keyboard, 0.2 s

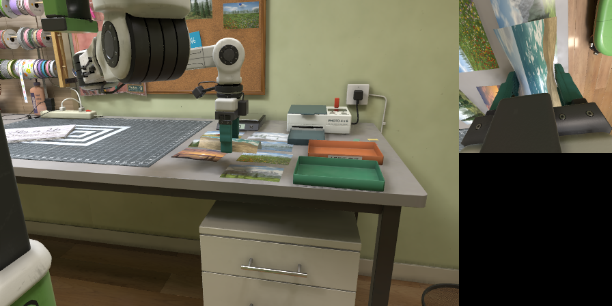R -4 235 844, -1 100 0, -25 0 -97, 61. Camera 1060, -1 29 96, 100 2 0

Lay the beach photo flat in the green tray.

> d45 r2 s11 e1 x1
